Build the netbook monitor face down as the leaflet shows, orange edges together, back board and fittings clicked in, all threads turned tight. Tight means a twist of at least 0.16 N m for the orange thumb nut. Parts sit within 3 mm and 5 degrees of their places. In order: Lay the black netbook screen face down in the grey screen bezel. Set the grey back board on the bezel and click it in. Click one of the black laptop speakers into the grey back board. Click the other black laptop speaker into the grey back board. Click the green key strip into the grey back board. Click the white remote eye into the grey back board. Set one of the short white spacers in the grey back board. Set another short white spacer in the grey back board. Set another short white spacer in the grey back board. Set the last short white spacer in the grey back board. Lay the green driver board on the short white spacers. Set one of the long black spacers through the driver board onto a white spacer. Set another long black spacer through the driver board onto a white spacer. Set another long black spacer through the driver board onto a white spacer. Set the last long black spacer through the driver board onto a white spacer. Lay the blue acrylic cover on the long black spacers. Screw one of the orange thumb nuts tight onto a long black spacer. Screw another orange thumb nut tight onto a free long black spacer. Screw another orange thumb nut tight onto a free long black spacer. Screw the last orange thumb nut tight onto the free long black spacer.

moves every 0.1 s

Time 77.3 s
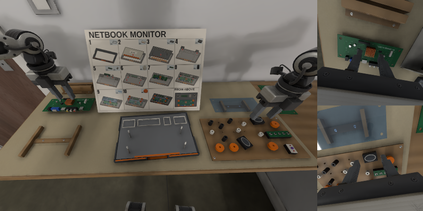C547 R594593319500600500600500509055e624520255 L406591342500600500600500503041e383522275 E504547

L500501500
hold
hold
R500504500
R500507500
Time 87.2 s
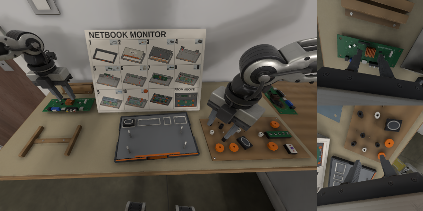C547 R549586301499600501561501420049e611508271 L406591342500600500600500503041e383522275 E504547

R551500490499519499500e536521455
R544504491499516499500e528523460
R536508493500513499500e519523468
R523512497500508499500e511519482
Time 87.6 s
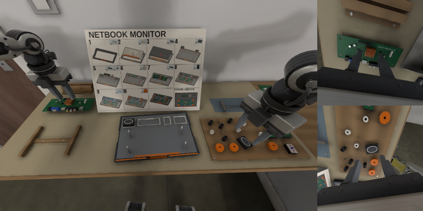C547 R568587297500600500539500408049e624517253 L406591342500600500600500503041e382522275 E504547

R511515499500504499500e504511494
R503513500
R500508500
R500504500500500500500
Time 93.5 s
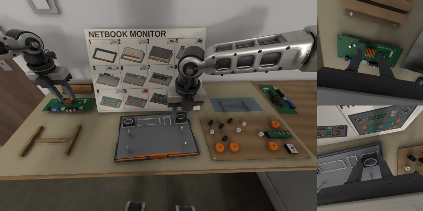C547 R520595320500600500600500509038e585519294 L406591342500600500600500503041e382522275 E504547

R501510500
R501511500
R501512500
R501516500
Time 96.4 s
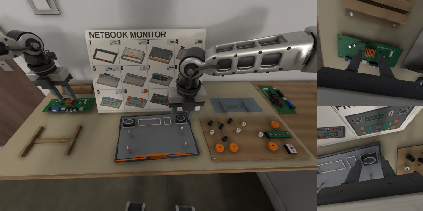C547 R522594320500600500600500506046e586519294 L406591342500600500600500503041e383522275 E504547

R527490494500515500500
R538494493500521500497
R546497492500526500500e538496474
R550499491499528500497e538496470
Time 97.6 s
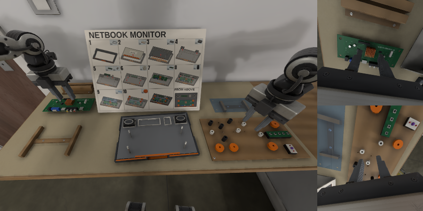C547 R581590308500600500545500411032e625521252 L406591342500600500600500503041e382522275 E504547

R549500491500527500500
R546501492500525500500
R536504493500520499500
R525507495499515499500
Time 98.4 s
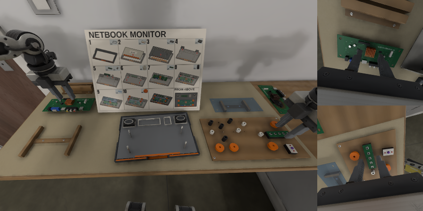C547 R604593304500600500502500400032e629527237 L406591342500600500600500503041e382522275 E504547

hold
hold
R499503501
R500507501
R500510500
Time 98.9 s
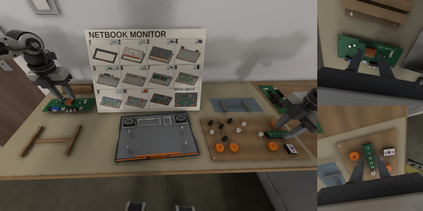C547 R604594304500600500502500400032e629527238 L406591342500600500600500503041e383522275 E504547

R500511500
R500510500
R500507500
hold
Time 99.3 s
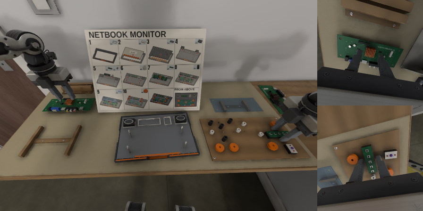C547 R604598304500600500503500400032e629528238 L406591342500600500600500503041e382522275 E504547

R500501500
R500500500500500500483
hold
hold
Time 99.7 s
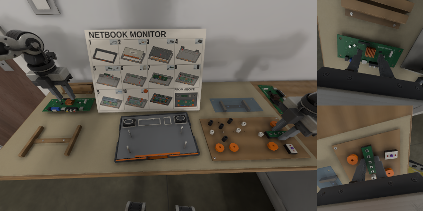C547 R604599304500600500502500400022e629528238 L406591342500600500600500503041e383522275 E504547

hold
R500500500500500500490
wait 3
R500496500
R498492500
R491488501
R483487502
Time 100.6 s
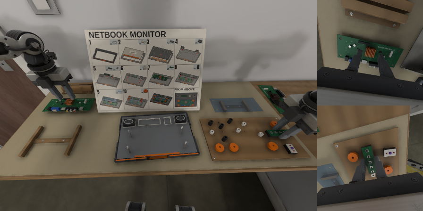C547 R602596304500600500503500400022e629527238 L406591342500600500600500503041e382522275 E504547

R469489504500499500500e496490517
R457493505e494488525
R450496506500499500500e490487533
R448499506e486488538
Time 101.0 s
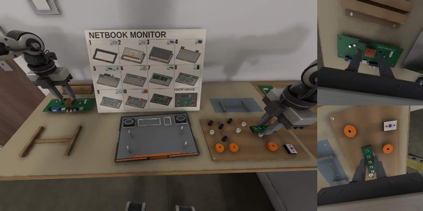C547 R586592306500600500504500400022e626523249 L406591342500600500600500503041e383522275 E504547

R447498506e483487539
R446498505500499501500
R446498506
R446499506
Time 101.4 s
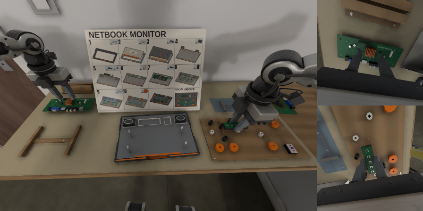C547 R562591309500600500505500400022e618518266 L406591342500600500600500503041e383522275 E504547

R447499506500499500500
R447499506e464492538
R447498506e461493535
R446498507e459495532
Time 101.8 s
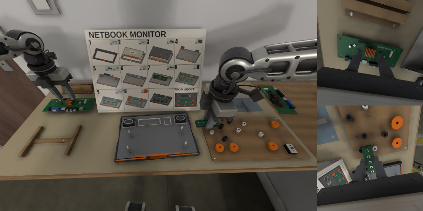C547 R539591312501600500506500400022e602515283 L406591342500600500600500503041e383522275 E504547

R446498507500499501500
R447498506
R447499506
R447499506501499500500
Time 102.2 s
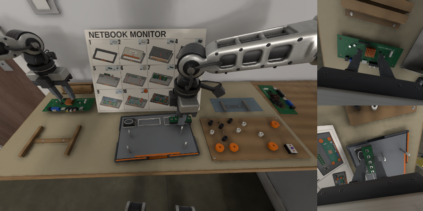C547 R516590314500600499507499400022e582515295 L406591342500600500600500503041e382522275 E504547

R448499506
R451499506
R460503504500499501500e461504507
R471506503
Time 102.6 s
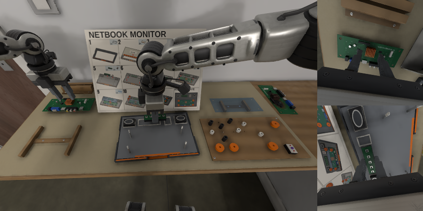C547 R495591317500600500508500400022e563517300 L406591342500600500600500503041e383522275 E504547

R485507502
R494506501
R499504501
hold
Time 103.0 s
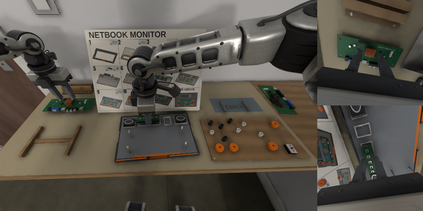C547 R491593317500600500508500400022e558519301 L406591342500600500600500503041e383522275 E504547

hold
hold
R501503500
R502506500
R502509499500501500500
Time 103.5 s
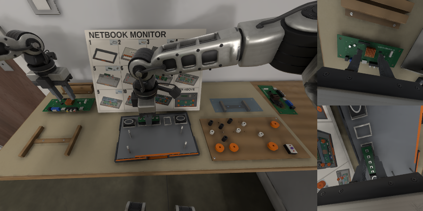C547 R491594317500600500508500400022e559519301 L406591342500600500600500503041e383522275 E504547

R501510500
R500511500
R500512500
R500514500
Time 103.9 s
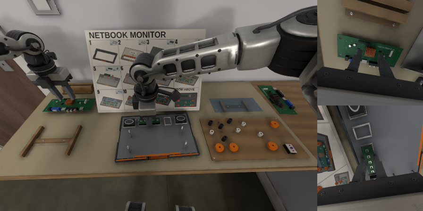C547 R491597318500600500507500400022e558521301 L406591342500600501600500503041e382522276 E504547

R500517500
hold
hold
R500512500
R500507500
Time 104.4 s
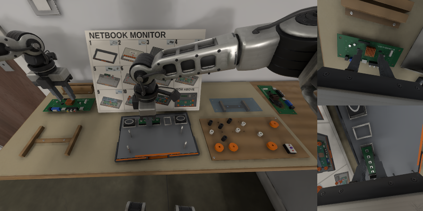C547 R491597318500600501507501400022e558521301 L406591342500600501600500503041e382522276 E504547

R500502500
R500498500
R500497500
hold
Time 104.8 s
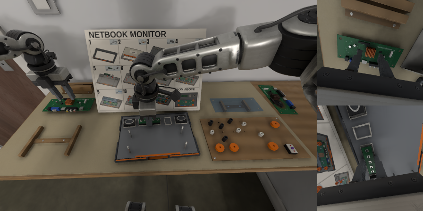C547 R491597317500600501507501400022e559520301 L406591342500600500600500503041e383522275 E504547

hold
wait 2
R500499500
R500500500
R500501499
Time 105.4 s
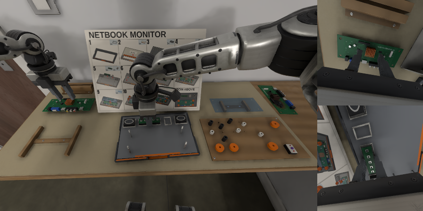C547 R491597317500600500507500400022e559521301 L406591342500600500600500503041e383522275 E504547

R500500499499500500510
R500500499499500500508
hold
hold
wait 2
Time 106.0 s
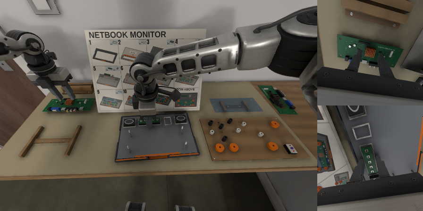C547 R491597317500600500507500400030e559521301 L406591342500600500600500503041e383522275 E504547

R500495500
R501488500
R505480499
R511476498
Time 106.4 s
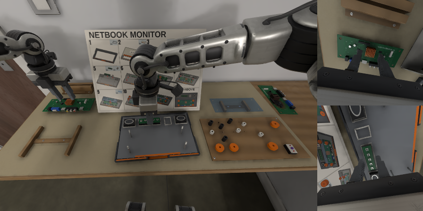C547 R493590317500600500507500400030e560518300 L406591342500600500600500503041e383522275 E504547

R524480495500501500500
R537488492
R547495489500502500500
R552498488500502499503e548492484
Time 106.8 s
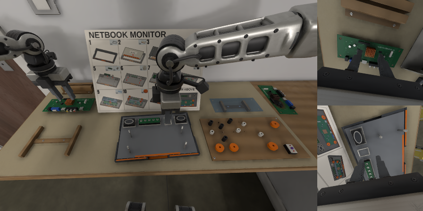C547 R510586313499600500505500400030e575514297 L406591342500600500600500503041e382522275 E504547

R554500488500502499500e548493480
R554500488500502500500e548497476
R554501488499502500500e548501472
R554500488499502499503e547503468
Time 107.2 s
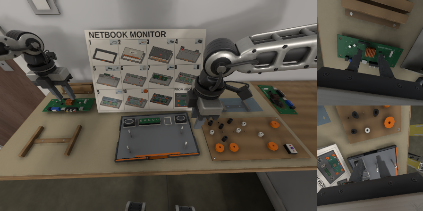C547 R533586308499600500502500400036e597512286 L406591342500600500600500503041e382522275 E504547

R554500487500502499500e544504464
R553500488500502500500e541505460
R554501488
R554500488499502499504
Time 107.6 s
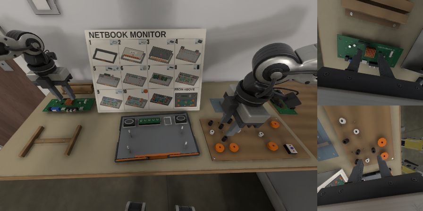C547 R556586302499600500500500400040e615515269 L406591342500600500600500503041e383522275 E504547

R554500488500502499500
R554500488500502499500
R554500488500502500500
R554500488500502500503
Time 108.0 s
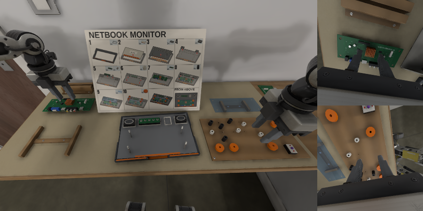C547 R580586297499600500497500400043e627523246 L406591342500600500600500503041e383522275 E504547

R554500488500502499500
R553500489500502499500
R546503490499502499500
R538508492499502499500
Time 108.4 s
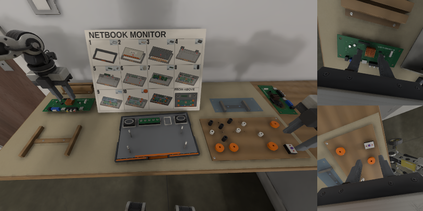C547 R601587292500600500494500400043e630531227 L406591342500600500600500503041e382522275 E504547

R524513496
R512515498
R504513499
R501509500
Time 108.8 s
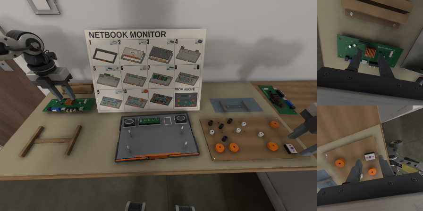C547 R606593291500600500493500400043e630532223 L406591342500600500600500503041e383522275 E504547

hold
R500501500
R500500500
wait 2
R500503500
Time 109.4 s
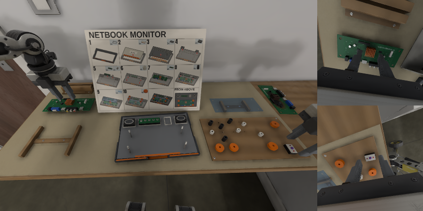C547 R606593291500600500493500400043e630532223 L406591342500600500600500503041e383522275 E504547

R500507500
R500510500
R500511500
R500509500
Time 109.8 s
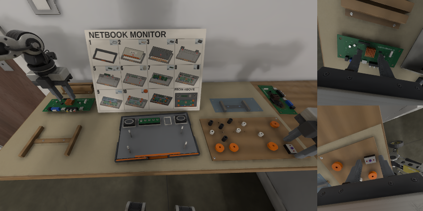C547 R606597291500600500493500400043e630532224 L406591342500600500600500503041e383522275 E504547

R500507500
hold
hold
hold
R499500500500500500478
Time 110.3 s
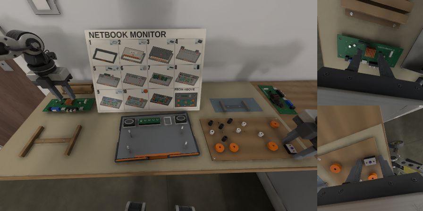C547 R606599291500600500493500400043e630532224 L406591342500600500600500503041e383522275 E504547

hold
R500500500
hold
R500500500500500500490
R500500500500500500490
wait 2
R500496500
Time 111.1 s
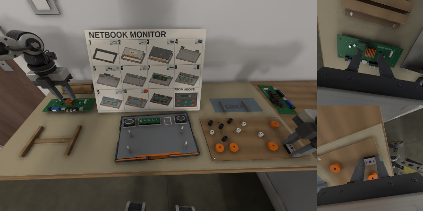C547 R606599291500600500493500400028e630532224 L406591342500600500600500503041e383522275 E504547

R499492500
R492489502
R483487505
R470489509500499500500
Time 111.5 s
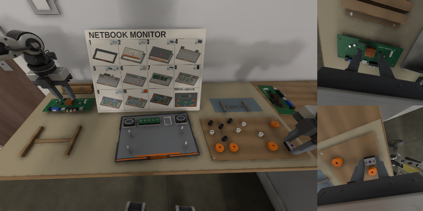C547 R602594292500600500493500400028e630531226 L406591342500600500600500503041e382522275 E504547

R459493511500498500500e498486531
R452497513500498500500e495481541
R450498515500498501500e491480547
R449498515500497501500e486480549
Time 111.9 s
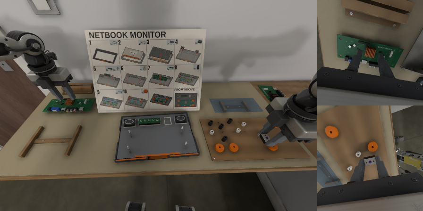C547 R583592298500600500496500400028e628524243 L406591342500600500600500503041e383522275 E504547

R448498514e482484550
R448498514501498500500e477486550
R448498514500498500500e473487549
R449498515500497501500e467489547
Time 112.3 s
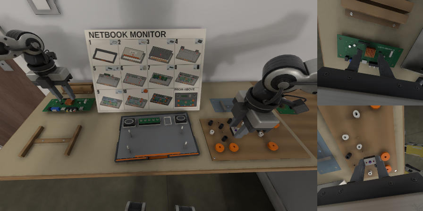C547 R560591304501600500500500400028e618517266 L406591342500600500600500503041e382522275 E504547

R449498515
R448498514500498501500
R448498514500497500500
R449499515501497500500
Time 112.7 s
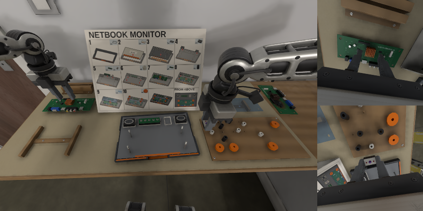C547 R538591310500600499504499400028e601515284 L406591342500600500600500503041e382522275 E504547

R449499515501498501500e455498529
R450499514500498501500e454499525
R452499513500498500500
R461503510501498500500
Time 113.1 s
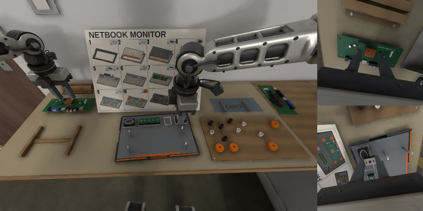C547 R516590316500600499507499400028e581515295 L406591342500600500600500503041e383522275 E504547

R473506508
R486506505500499501500
R495506502
hold
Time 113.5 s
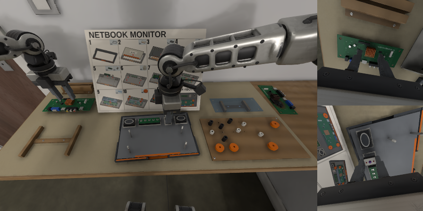C547 R508593319500600500508500400028e574517298 L406591342500600500600500503041e383522275 E504547

R500501500
hold
hold
R501503500
R501507500
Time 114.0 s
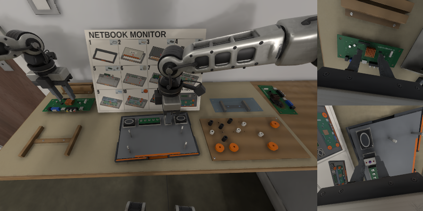C547 R508594319500600500508500400028e574517298 L406591342500600500600500503041e383522275 E504547

R501509500
R501510500
R501512500
R500512500
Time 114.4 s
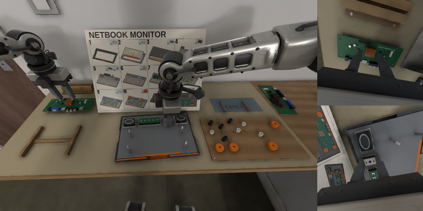C547 R508597319500600500508500400028e574519299 L406591342500600500600500503041e382522275 E504547

R500516500
R500518500
R500518500500500500500
hold
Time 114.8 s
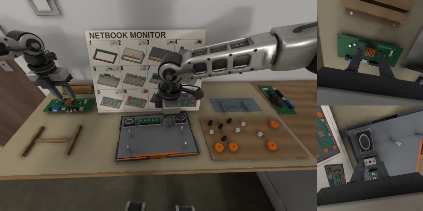C547 R508597319500600501508501400029e574520299 L406591342500600501600500503041e382522276 E504547

hold
R500513500
R500508500
R500502500
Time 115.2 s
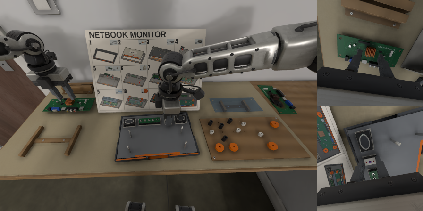C547 R508597319500600501508501400028e574519299 L406591342500600500600500503041e382522275 E504547

R500498500
R500497500
hold
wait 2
R500499500
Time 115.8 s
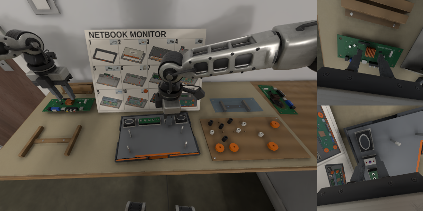C547 R509597319500600501508501400028e574519298 L406591342500600500600500503041e383522275 E504547

R500501500
hold
R500500499499500500510
R500500499499500500508
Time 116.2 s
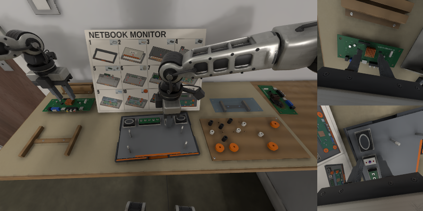C547 R509597319500600500508500400038e574519298 L406591342500600500600500503041e383522275 E504547

hold
hold
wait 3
R500497500
R501492500
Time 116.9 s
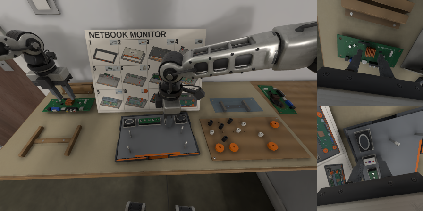C547 R509596319500600500508500400036e574519298 L406591342500600500600500503041e383522275 E504547

R505486499
R511483497500501500497
R524486493e523488490
R536492489500501500497e534490485
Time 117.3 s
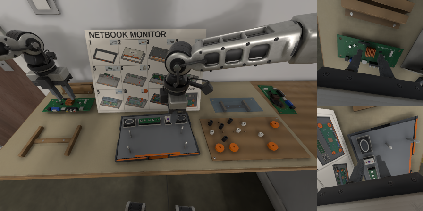C547 R514590317500600500507500400033e580515296 L406591342500600500600500503041e383522275 E504547

R545497486500502500500e541494480
R550499485500502500497
R550500485
R548502486500502499500
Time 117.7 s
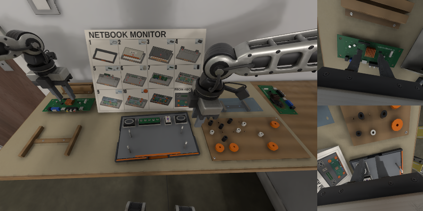C547 R535589311499600501505501400028e599514285 L406591342500600500600500503041e382522275 E504547

R538505488
R527508492
R515509496499500500500
R505507499
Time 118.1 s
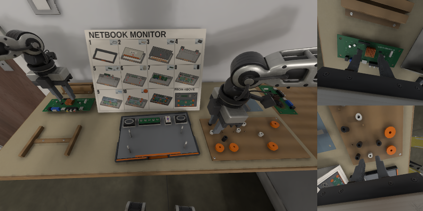C547 R547592307500600500504500400028e609516277 L406591342500600500600500503041e382522275 E504547

R501504500
hold
hold
hold
R500503500
